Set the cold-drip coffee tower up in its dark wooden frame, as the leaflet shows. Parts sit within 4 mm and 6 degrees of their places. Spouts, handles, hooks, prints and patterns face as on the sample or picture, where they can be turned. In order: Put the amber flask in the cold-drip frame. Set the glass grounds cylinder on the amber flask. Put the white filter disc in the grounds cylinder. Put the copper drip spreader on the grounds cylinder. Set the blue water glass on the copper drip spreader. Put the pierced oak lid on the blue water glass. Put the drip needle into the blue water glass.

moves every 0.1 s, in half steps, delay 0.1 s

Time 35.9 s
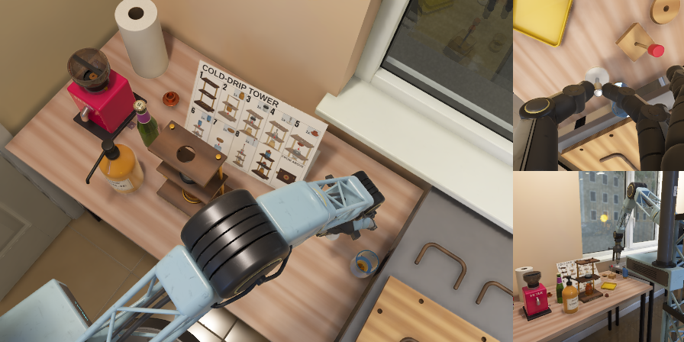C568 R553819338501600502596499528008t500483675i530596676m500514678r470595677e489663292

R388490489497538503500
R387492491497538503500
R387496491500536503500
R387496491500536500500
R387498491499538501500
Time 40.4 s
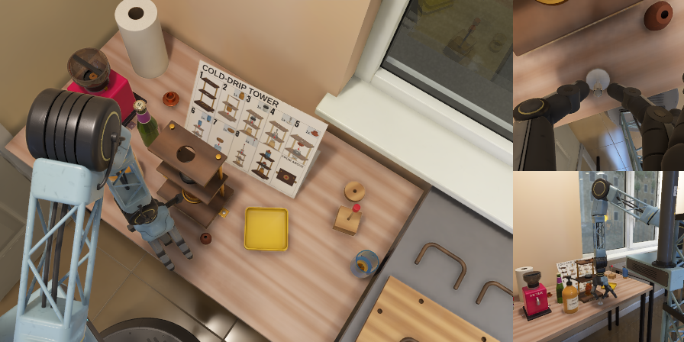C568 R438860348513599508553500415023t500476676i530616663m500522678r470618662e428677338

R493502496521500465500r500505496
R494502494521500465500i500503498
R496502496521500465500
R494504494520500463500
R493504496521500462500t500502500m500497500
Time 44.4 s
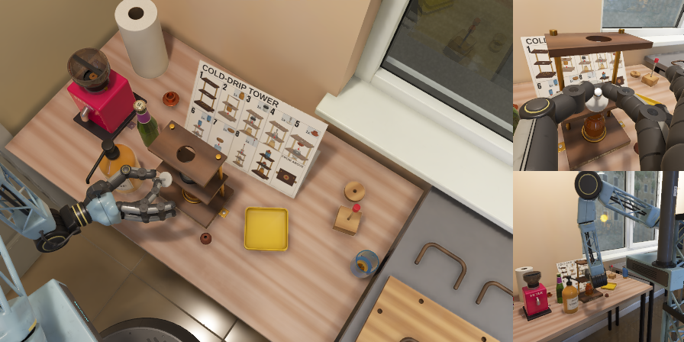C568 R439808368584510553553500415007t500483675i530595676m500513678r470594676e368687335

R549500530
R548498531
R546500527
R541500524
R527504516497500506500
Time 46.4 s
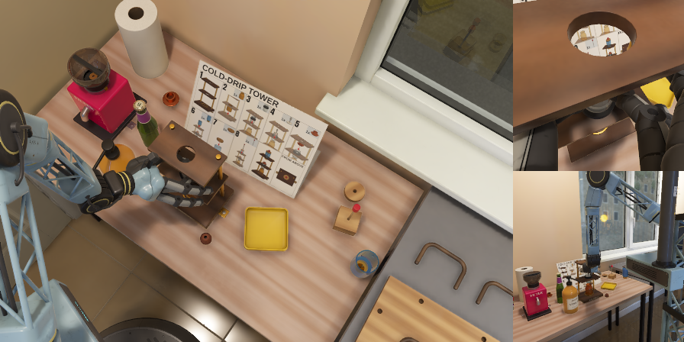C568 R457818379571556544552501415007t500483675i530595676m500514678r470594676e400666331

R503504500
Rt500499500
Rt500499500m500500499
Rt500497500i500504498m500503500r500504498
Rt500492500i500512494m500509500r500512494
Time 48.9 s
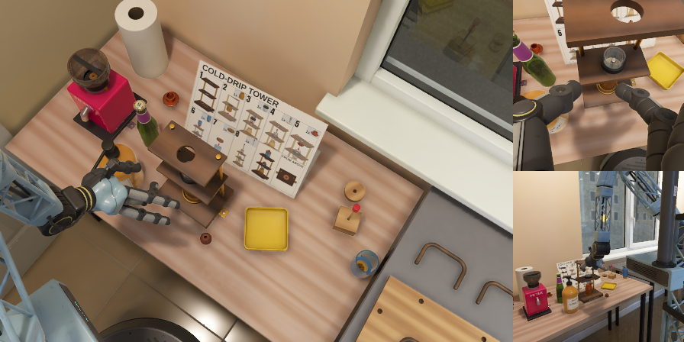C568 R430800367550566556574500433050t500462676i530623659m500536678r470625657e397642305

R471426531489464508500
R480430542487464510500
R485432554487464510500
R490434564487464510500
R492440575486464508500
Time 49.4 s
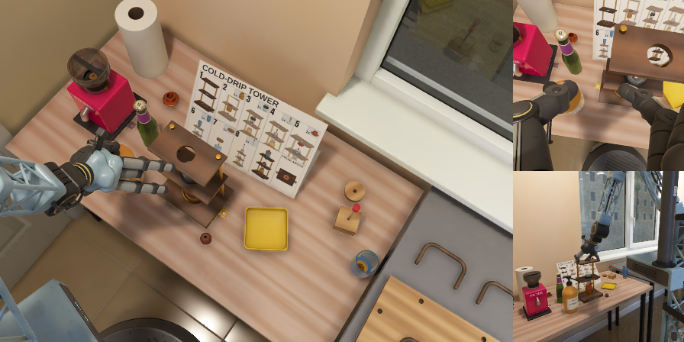C568 R423783378527575560591500459054t500460676i530623659m500538678r470625657e406629284

R499444585486466508500
R504452595484466507500
R506456600484466507500
R506462606484464504500
R512470609483466503500e488534565
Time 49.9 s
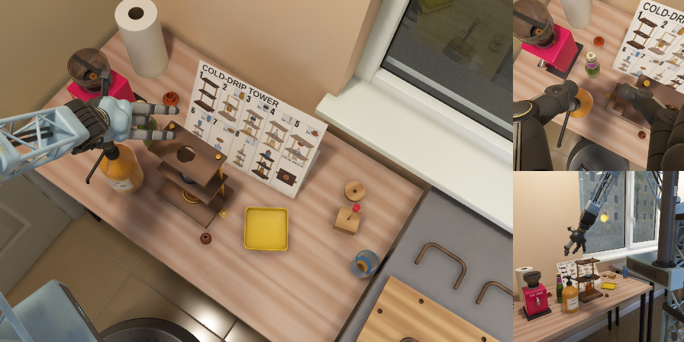C568 R424771402505584554599501489054t500460676i530623659m500538678r470625657e402631287

R518482609484466501500e508542579
R522492610484468501500
R519502610484468501500
R520512612486468500500
R522524608486468500500
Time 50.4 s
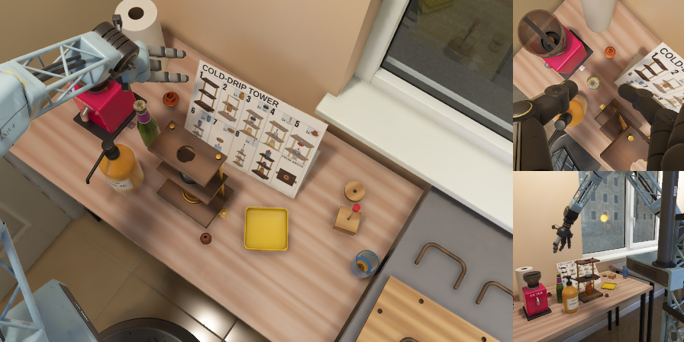C568 R428769427492591541599502515054t500460676i530623659m500538678r470625657e403641305

R522534602487468498500e542588599
R519546593489470497500e564590591
R519556588490470499500e580594584
R521566578492470497500e576602580
R519578568493470496500e562608574
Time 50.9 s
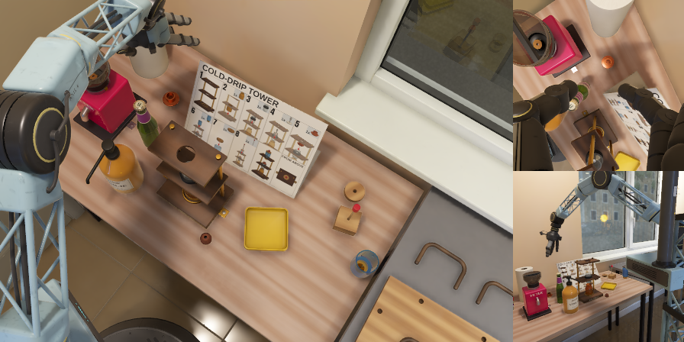C568 R433780452486596525591503542054t500460676i530623659m500538678r470625657e415664330

R512590558493472496500e553612565
R511596545494474494500
R511604534496476496500
R506608520497476494500
R503612511499478496500
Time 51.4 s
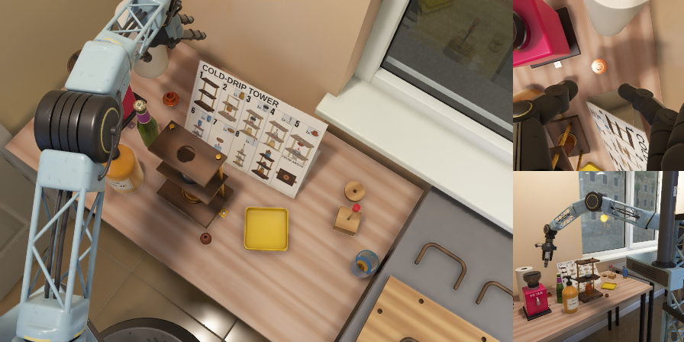C568 R437807464486598514577502564054t500460676i530623659m500538678r470625657e428698349

R500610503499478496500
R500610497499480496500
R499608496500480494500
R499602493500482494500
R500588492499484496500
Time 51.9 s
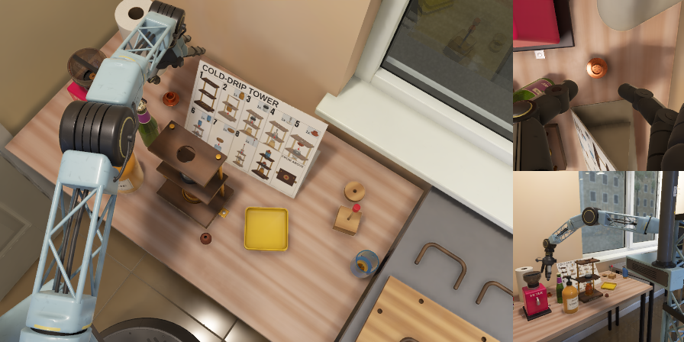C568 R437835464488599509564500577054t500460676i530623659m500538678r470625657e429718355

R500568492500488497500
R500548494501492499500
R500530497501496499500
hold
hold
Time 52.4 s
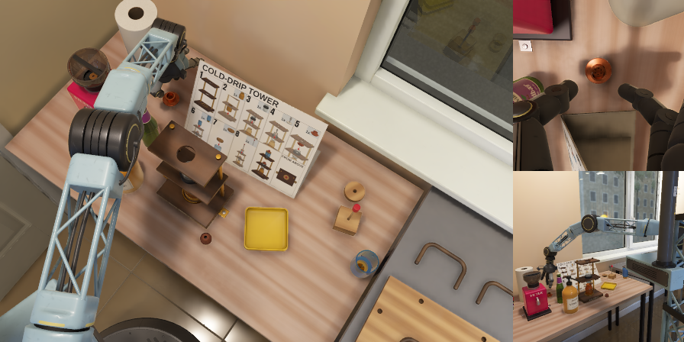C568 R437847463489599508558500581054t500460676i530623659m500538678r470625657e429726356

R500498500
hold
R500506500t500503500i500502498m500497500
R500518500t500502500m500497499
R497532500t500505499i500499500m500491498r500496503
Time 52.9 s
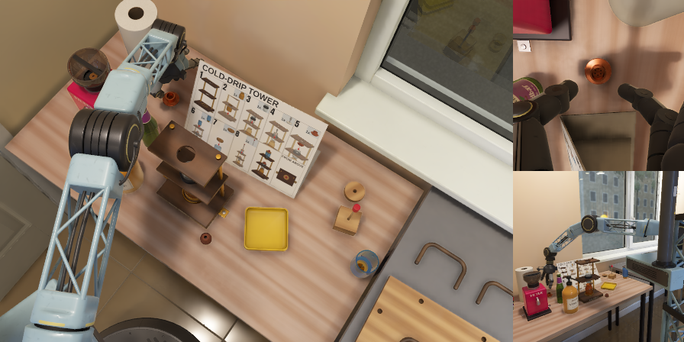C568 R437848463489599508558500581051t500461676i530622659m500536678r470625657e429727356

R497544503t500502500i500502498m500498500r500500499
R497552503t500503500m500496500r500500501
R497550503t500501500m500503501r500503498
R499544501t500502500m500498500
R499534501t500505500m500496500
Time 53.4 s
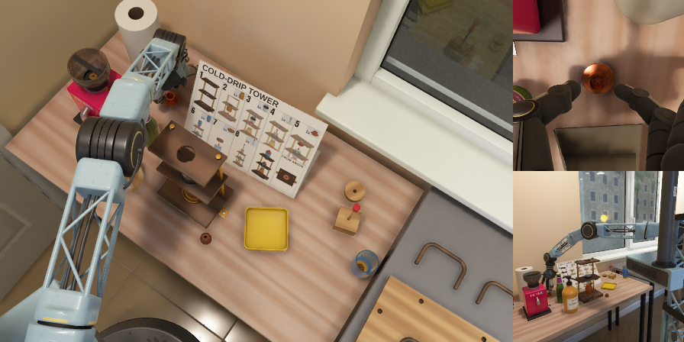C568 R436860464489599508558500581045t500464676i530621660m500533678r470626656e429738357

R500530500500500500500
R500524500m500496500
R501520499t500504500m500496500
R500508500t500504500m500496500
Rt500504500m500496500
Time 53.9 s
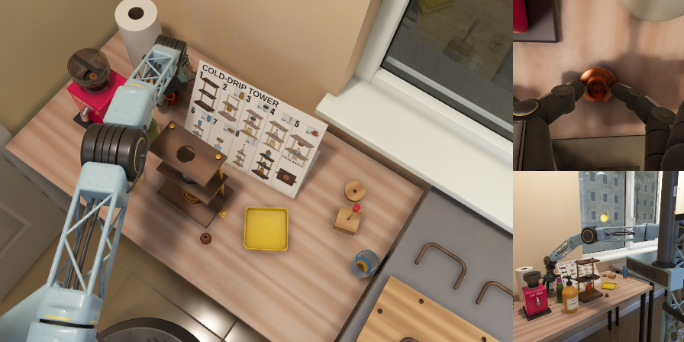C568 R436866464489599508558500581033t500470676i530621660m500527678r470625657e429744357

Rt500501500m500499500
Rt500504499i500502498m500493498r500498502
Rt500505498i500499501m500491497r500495505
Rt500506498i500496503m500490497r500492506
Rt500504499m500494499r500494505
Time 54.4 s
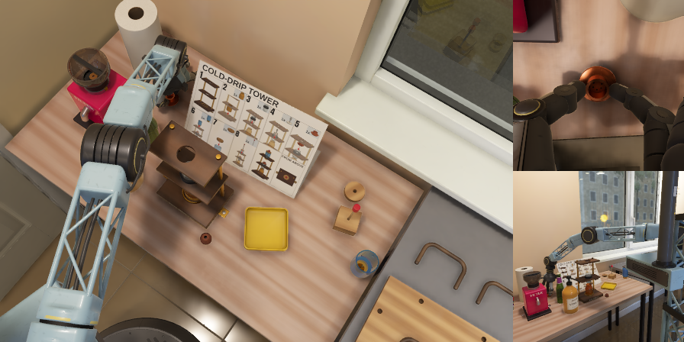C568 R436866464489599508558500581028t500472675i530620662m500523677r470622659e429744357

Rt500505499i500497502m500494499r500494505
R501494499i500495504m500493498r500492506
R500478497t500507499i500493505m500491498r500494504
R497458497500502500500m500489497r500497502
R493438496500504500500t500508498i500495503m500488496r500495503
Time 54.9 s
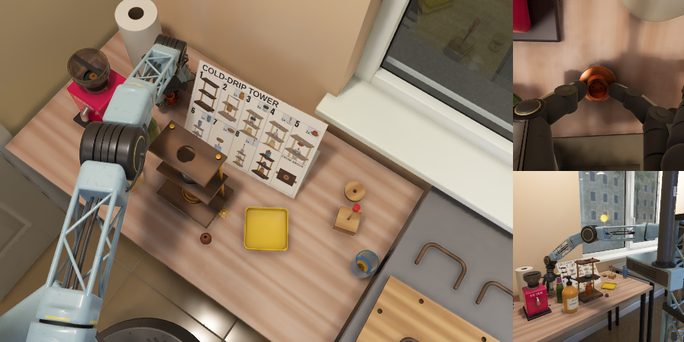C568 R436862464489599508559500581026t500473675i530611668m500523677r470611668e429739357

R492432491500506500500t500507498i500494504m500489496r500492505
R490428490500508500500t500505499i500492504m500492498
R490424487500510500500t500504499i500493504m500494498r500493504
R487412484499510501500t500505499m500493498r500495503
R485398482497512500500i500495502r500496502
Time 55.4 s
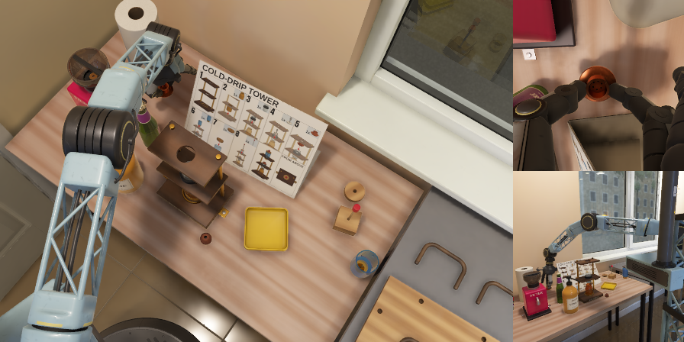C568 R433843461489599510564500576027t500473676i530602673m500523678r470602673e426718355

R483390480499514499500t500506498i500495502m500491497r500497501
R480386480500514500500t500507498i500495502m500489497
R479386479499514501500t500508497i500497502m500487496r500497501
R482386476497516500500t500509497m500486495r500496502e469410466
R482390467497518500500t500511496i500498501m500484494e466408460
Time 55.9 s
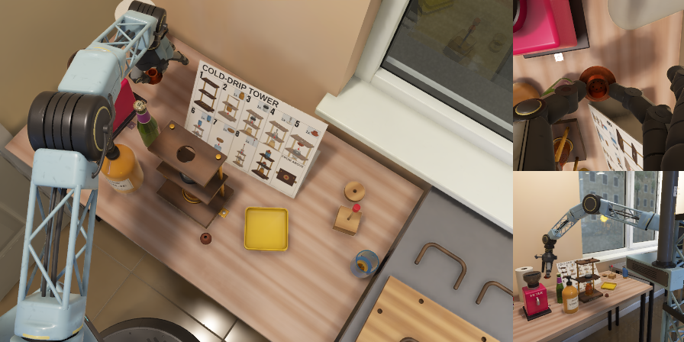C568 R429817456490599511573500568026t500473675i530596676m500522678r470598675e422697349

R479394456497522500500t500510497
R482402439497526500500t500511497m500483494
R482412428499530499500
R484424415499532499500
R484438404497534500500
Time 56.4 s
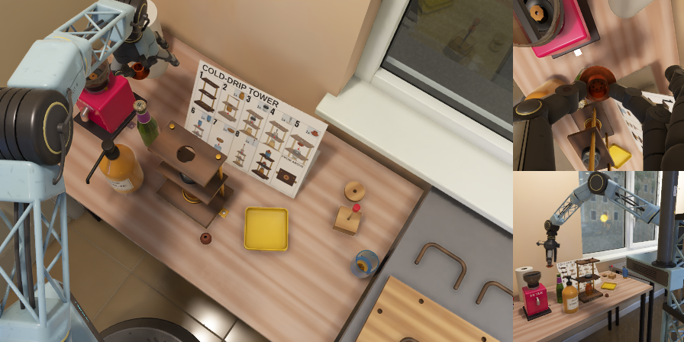C568 R423791440494599513588500547025t500474675i530595676m500522678r470595676e412666332

R488454394497536500500
R488466388497538500500
R488478385499538499500
R492488384499538499500
R494498383497538500500
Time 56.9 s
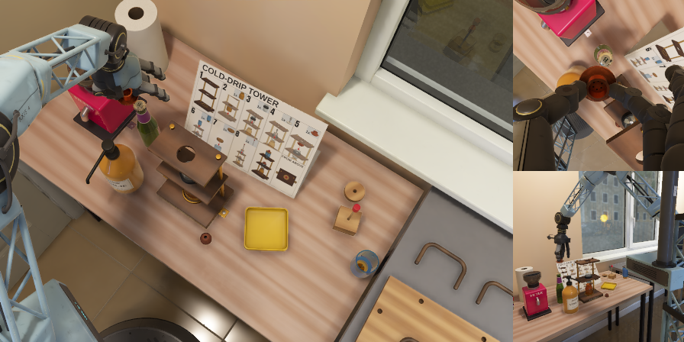C568 R421783412498599515599500516025t500474675i530595676m500522678r470595676e404646311

R495504384497538500500
R495512384497536500500
R495516384497536500500
R497522385499538499500
R499528388499538499500
